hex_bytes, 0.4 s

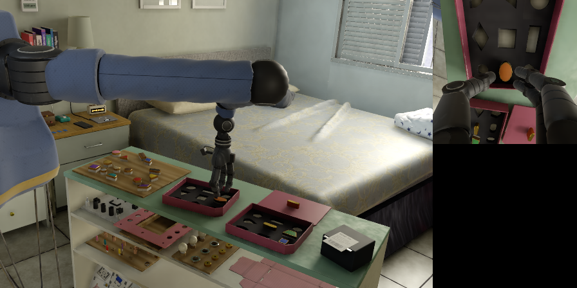R 49 728 1474, 0 100 -1, 43 1 90, 37, tips 0 -30 177, 15 29 178, -15 29 178. Base. Camera 798, 2 35 94, 100 -5 0

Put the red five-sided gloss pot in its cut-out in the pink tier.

9B27EB7AD8018076FAB2A8007C1804800831801800837800800800800
